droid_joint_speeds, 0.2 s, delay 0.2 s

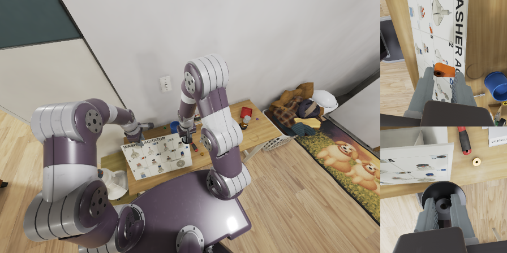R joints -8 34 -8 137 1 17 7, 362 -149 298, 0 1 -100, -1 -100 -1, 21. L joints -13 17 34 94 0 34 84, 430 103 315, 2 0 -100, 94 -33 1, 28. Torso joints 870. Base. Camera 7 -30 955, 53 -21 -82, -37 -93 0

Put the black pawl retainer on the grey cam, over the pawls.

[0.07, 0.03, 0.00, -0.03, 0.06, 0.01, -0.13, 0.84, -0.05, 0.05, -0.02, -0.06, -0.03, 0.04, 0.07, 0.77, 0.000, 0.001, 0.208, 0.00]
